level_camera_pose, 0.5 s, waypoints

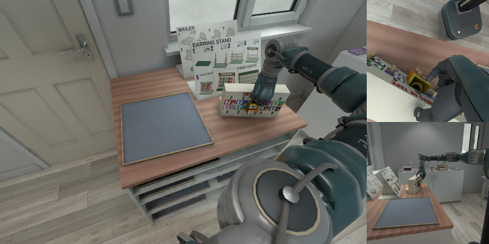R 326 449 559, 2 79 61, -7 61 -79, 36, tips 15 12 124, 15 81 125, 6 44 74, -10 40 66, -22 39 59. Base. Head -50 48. Camera 1421, 0 74 67, 100 0 0
R581612390502579561493561421036t500500500i500500500m500500500r500500500l500500500 B500500500 E500500

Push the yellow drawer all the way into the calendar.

R582619389504567575496575434035
